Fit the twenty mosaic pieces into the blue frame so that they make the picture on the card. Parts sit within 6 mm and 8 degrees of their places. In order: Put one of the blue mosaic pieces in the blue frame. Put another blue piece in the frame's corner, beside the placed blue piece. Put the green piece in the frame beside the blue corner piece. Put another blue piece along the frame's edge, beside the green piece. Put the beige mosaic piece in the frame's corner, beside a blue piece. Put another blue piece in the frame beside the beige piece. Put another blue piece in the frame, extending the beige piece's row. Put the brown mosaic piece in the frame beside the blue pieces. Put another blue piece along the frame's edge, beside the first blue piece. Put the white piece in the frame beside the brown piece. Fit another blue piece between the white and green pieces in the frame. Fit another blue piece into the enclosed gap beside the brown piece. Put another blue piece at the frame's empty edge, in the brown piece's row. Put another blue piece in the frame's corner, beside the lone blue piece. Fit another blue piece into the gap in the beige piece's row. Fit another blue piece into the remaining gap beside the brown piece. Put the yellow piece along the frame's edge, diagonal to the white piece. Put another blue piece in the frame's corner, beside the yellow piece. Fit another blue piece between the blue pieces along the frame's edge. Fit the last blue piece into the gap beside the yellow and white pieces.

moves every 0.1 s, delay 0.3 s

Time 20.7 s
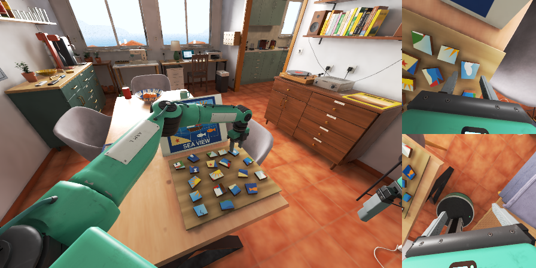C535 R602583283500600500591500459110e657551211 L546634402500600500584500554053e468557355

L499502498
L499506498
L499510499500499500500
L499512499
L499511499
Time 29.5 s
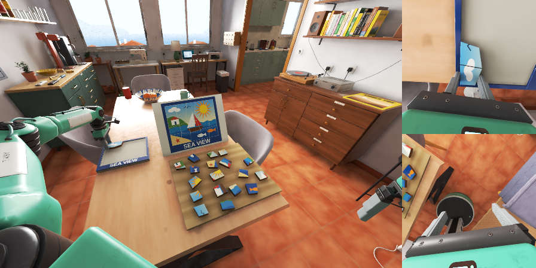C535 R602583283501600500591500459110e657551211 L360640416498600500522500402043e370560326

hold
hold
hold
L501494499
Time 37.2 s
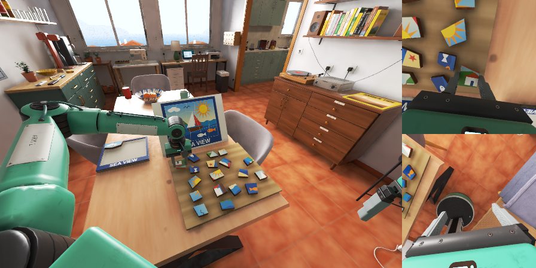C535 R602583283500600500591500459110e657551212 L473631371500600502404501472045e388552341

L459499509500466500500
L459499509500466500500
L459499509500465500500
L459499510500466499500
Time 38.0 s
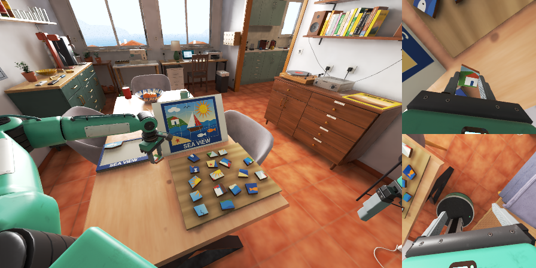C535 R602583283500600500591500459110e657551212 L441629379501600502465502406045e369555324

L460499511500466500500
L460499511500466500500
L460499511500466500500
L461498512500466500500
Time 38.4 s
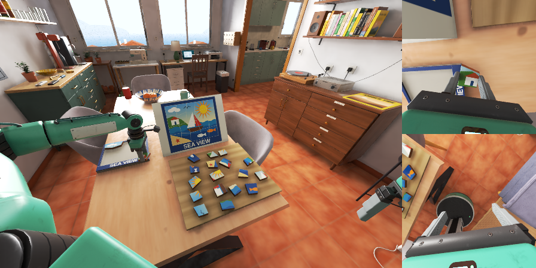C535 R602583284500600500591500459110e657551212 L424630384500600501516501401045e363557316

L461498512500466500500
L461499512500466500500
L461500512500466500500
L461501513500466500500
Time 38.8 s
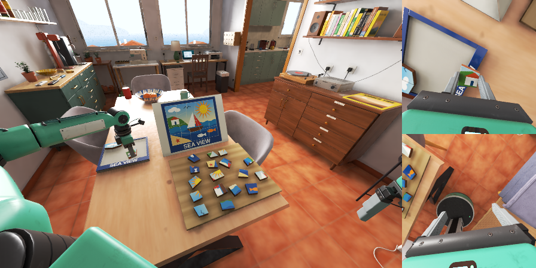C535 R602583284500600500591500459110e657551212 L407630390500600501562501422045e359559311

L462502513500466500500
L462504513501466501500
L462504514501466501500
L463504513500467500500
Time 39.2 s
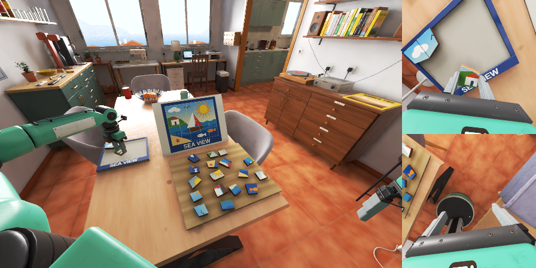C535 R602583284500600500591500459110e657551212 L388631396500600500595500468045e358560309

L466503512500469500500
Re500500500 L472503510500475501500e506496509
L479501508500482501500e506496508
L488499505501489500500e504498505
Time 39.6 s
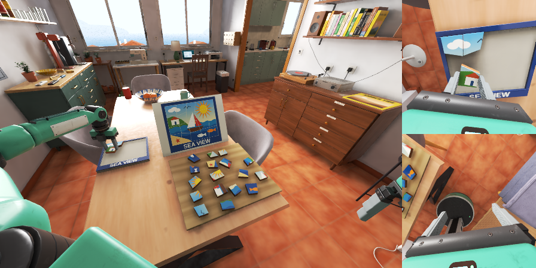C535 R602583284501600500591500459110e657551212 L373633402500600500599500512045e359560310

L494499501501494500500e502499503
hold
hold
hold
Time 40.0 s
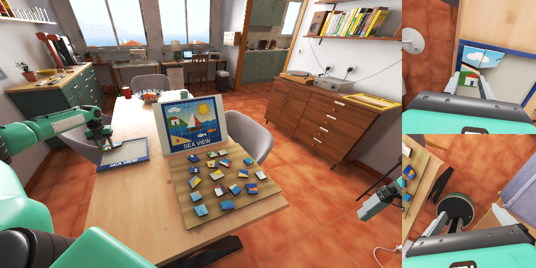C535 R602583283501600500591500459110e657551211 L365634405499600500593500536045e361559313

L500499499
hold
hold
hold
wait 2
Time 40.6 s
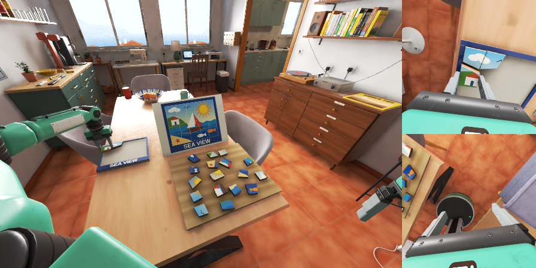C535 R602584283501600500591500459110e657551212 L365634405499600501593500536045e361559313

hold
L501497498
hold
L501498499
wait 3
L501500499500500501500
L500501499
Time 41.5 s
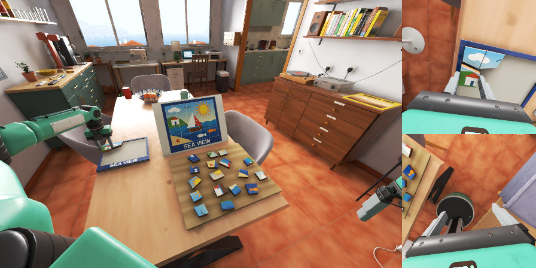C535 R602584283501600500591500459110e657551211 L365634405499600501593500536045e361559313

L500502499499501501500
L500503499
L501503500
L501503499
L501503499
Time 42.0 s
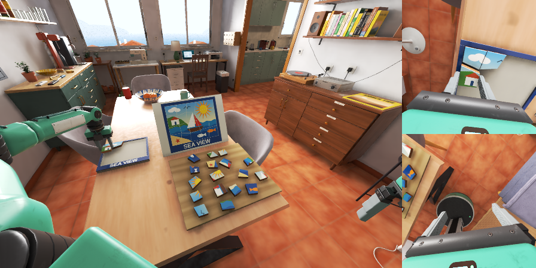C535 R602584284501600500591500459110e657551212 L365635405498600500593502536045e361559314

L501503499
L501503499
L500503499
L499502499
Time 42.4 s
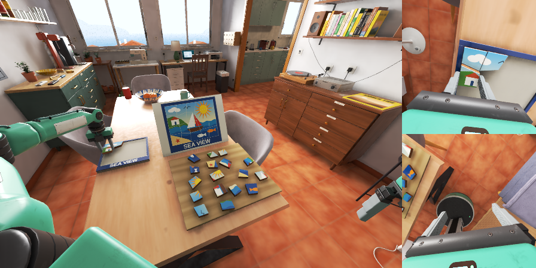C535 R602584283501600500591500459110e657551212 L365637405498600500594502535045e361560315

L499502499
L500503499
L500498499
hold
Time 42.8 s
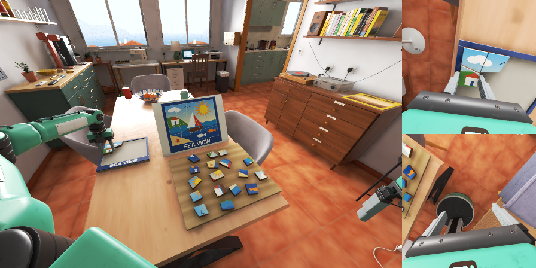C535 R602584283501600500591500459110e657551211 L365639405498600499594502535045e362560315

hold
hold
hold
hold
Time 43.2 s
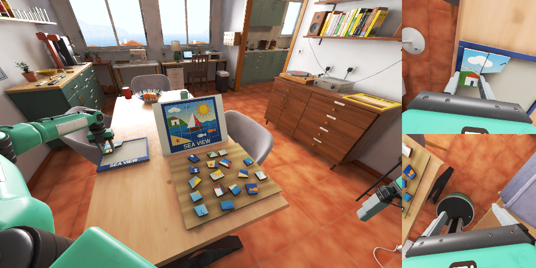C535 R602584284501600500591500459110e657551212 L365640405498600500594502535045e362560315

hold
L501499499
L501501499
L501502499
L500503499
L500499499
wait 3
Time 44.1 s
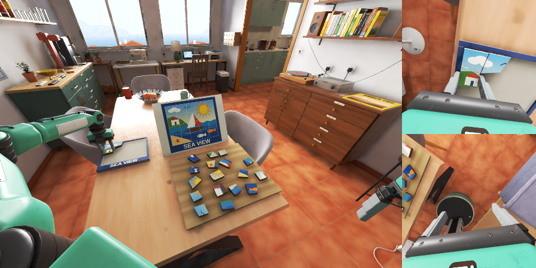C535 R602584284500600500591500459110e657551212 L365640406498600500594502535045e362560316

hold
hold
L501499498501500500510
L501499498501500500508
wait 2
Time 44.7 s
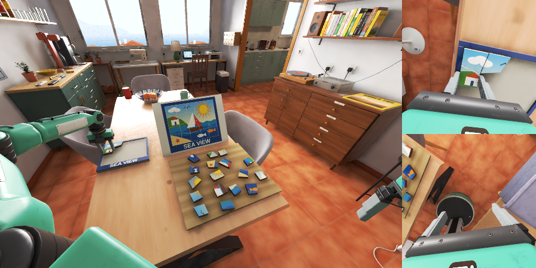C535 R602584284500600500591500459110e657551212 L365640405498600499594502535045e362560316

hold
L500498499
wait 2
L501494499
L501489499500500500508
L502484498
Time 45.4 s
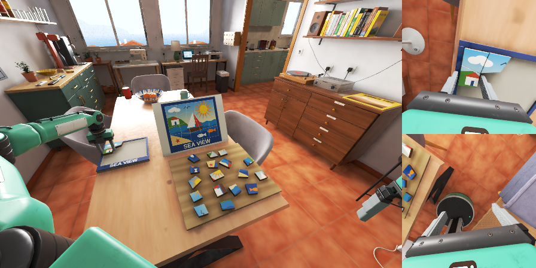C535 R602584284501600500591500459110e657551212 L365640405498600500594502535053e362560315

L506482496
L520483489
L535487482
L548491475500501501500
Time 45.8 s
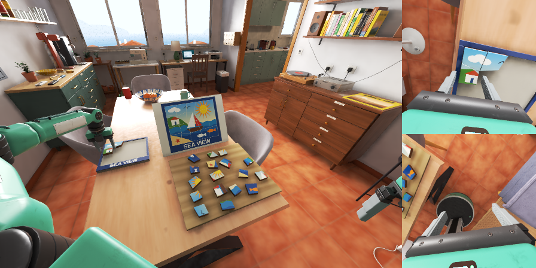C535 R602584283501600500591499459110e657551211 L365636405498600500594502535061e361560314

L556495471
L560498470499502500500
L561499470
L561499469500501499500
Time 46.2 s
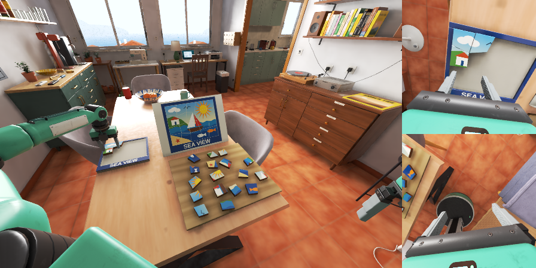C535 R602584283501600500591499459110e657551212 L379631398498600500594502535061e358560309

L561499469500501499500
L561499469500502499500
Re499500501 L561500470e512493519
L562500470499501499500
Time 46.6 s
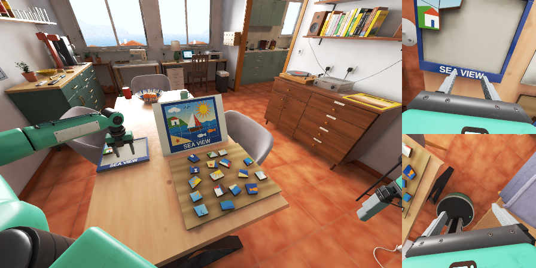C535 R602584284500600500591500459110e657551212 L405631386498600500594502533061e357561308

L561499470499501499500
L561500469499502500500
L561499470e529490535
L562500470500501499500e534490537
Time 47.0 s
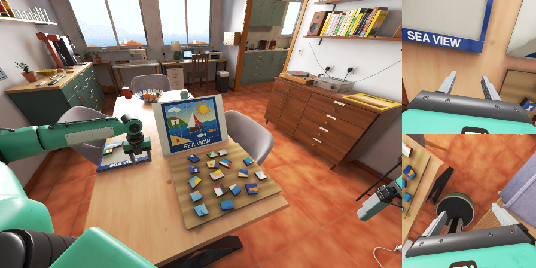C535 R602583284501600500591499459110e657551212 L431630373499600500595501531061e361558314

L561500470500501499500e538491537
L561500470500502499500e544492538
L561500470e551493538
L561501469500501499500e555494536
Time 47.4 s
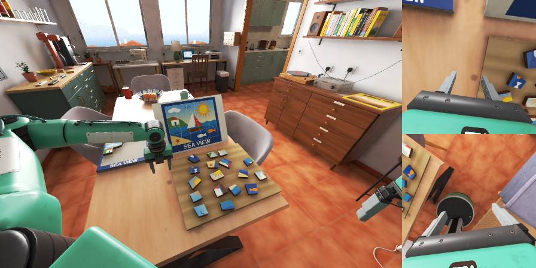C535 R602584284501600500591500459110e657551212 L457631360498600500596502529061e373555329

L561503469499501499500e559497533
L560503470499502499500e564498530
L560504470500502499500e568501525
L559504471e567503520
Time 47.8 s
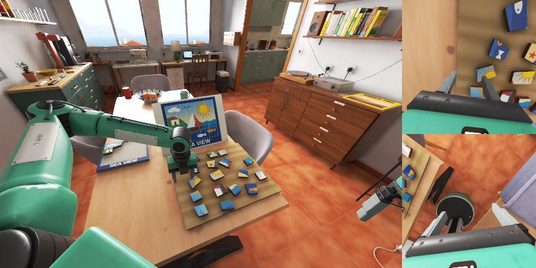C535 R602583283500600500591500459110e657551212 L486631346499600500596501527061e401551348

L555504473500501499500e563506514
L545502478e551503509
L533503483500501499500e539504504
L519501491
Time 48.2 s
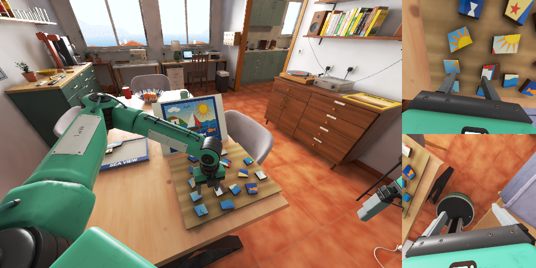C535 R602583283500600500591500459110e657551212 L509633335499600499597501525061e422551356

L509500495
hold
hold
hold
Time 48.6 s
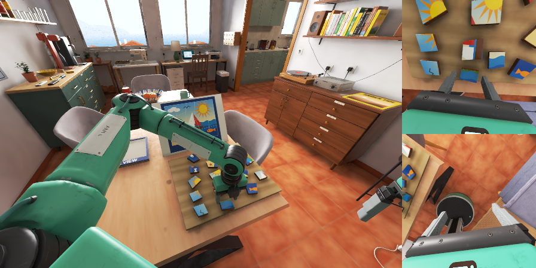C535 R602583283500600500591500459110e657550212 L524634327499600499597501524061e440552358

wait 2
L498500500
hold
L498500500
hold
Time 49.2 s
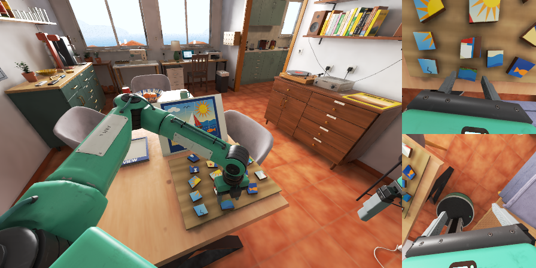C535 R602583283500600500591500459110e657550212 L525634327500600499597501524061e441552358

hold
L498503499
L498506498500501499500
L498509498
L498511498
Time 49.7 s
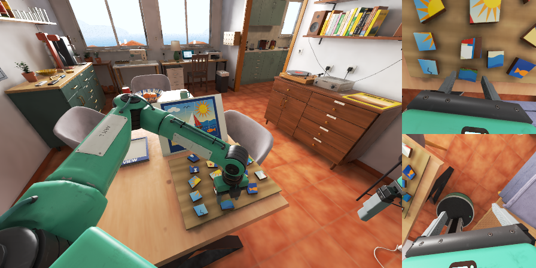C535 R602583283500600500591500459110e657550212 L524634327500600499597501524061e440553358

L499511498
L500508499
L500504499
L499501500
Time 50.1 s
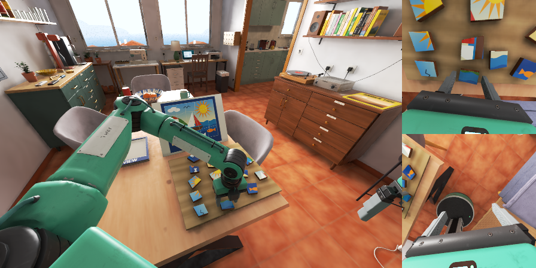C535 R602583283500600500591500459110e657550211 L524638327500600499597500523061e440555358

hold
L499499500500500500474
L499499499
hold
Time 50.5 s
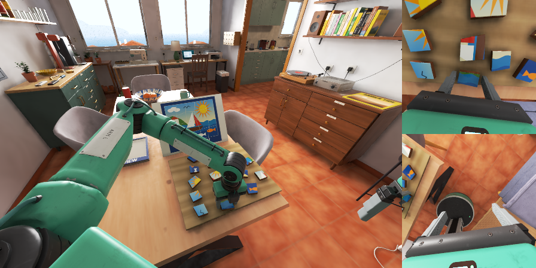C535 R602583283500600500591500459110e657550211 L524641327500600499597500523061e441557358

hold
hold
hold
L499494500
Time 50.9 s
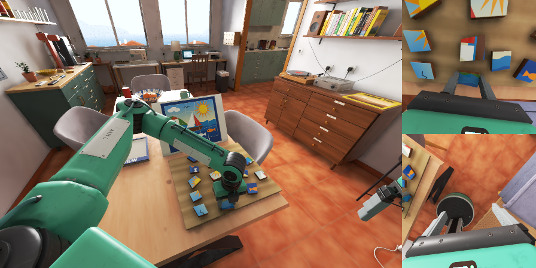C535 R602583283500600500591500459110e657550211 L524641327500600499597500523048e441557358

L499488500
L499482499
L497479499
L490480503e487487499
L481485508e477489498
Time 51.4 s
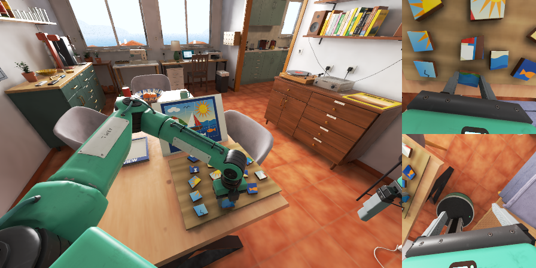C535 R602583283500600500591500459110e657550211 L524637327500600499597500523048e440555358

L464491516500499500500e458494495
L449496522500498500500e442498490
L440498525500498500500e434500484
L438499526500498501500e433502479
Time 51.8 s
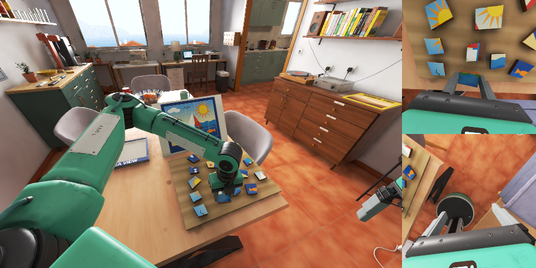C535 R602584283500600500591500459110e657551211 L518631329501600499597500523048e434551358

L438499526e434504474
L438500527500498501500e436505469
L438499527e440505465
L438499527500498501500e446507463
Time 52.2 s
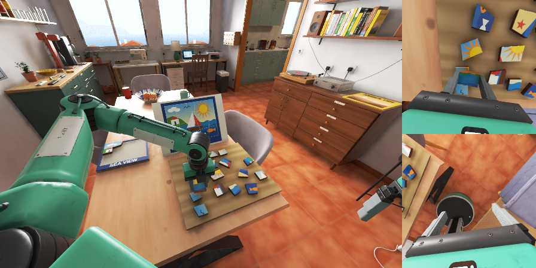C535 R602583283500600500591500459110e657551211 L490630342501600499596500526048e400551348

L438499526500498501500e451507461
L438500527500498501500e457508461
L438499527501498501500
L438499527501498501500
